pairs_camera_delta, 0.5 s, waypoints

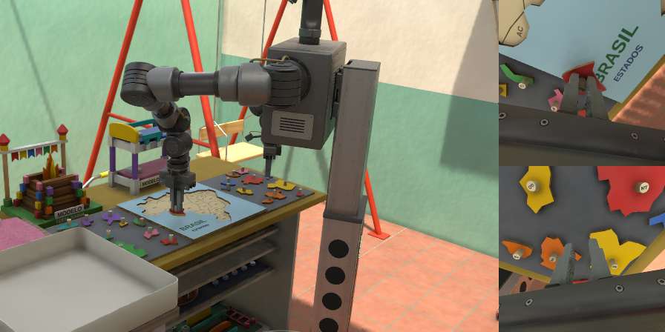R 71 26 2238, -7 95 31, 2 -31 95, 21. L -233 130 1851, -6 95 31, 90 19 -40, 11. Base. Camera 798, 7 -95 -31

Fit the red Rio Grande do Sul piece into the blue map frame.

R: position x=+35 y=-3 z=+24 rotation rx=-1.5 ry=+20.9 rz=+6.9 | L: position x=+61 y=-6 z=+33 rotation rx=-2.4 ry=+32.4 rz=+10.9 grip=-11
